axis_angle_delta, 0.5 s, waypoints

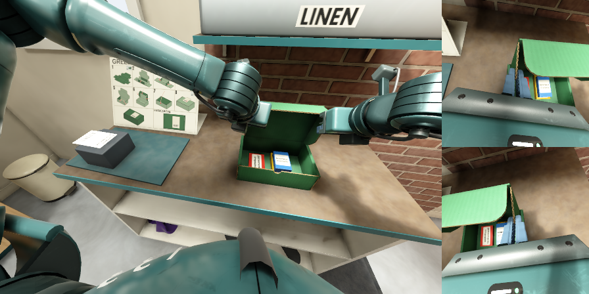R 477 -202 176, 72 7 -69, 9 -100 -1, 4. L 484 4 177, 71 -12 -69, -19 -98 -2, 5. Base. Head 10 42. Camera 112 14 406, 73 13 -67, 17 -99 0

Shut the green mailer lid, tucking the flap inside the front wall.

right position: -0.4 -3.5 0.9; rotation: -0.11 -0.01 0.99 19.6; gripper: 2.7
left position: -0.1 1.7 0.9; rotation: 0.11 -0.01 -0.99 18.5; gripper: 2.7
base: 0.0 0.0 0.0
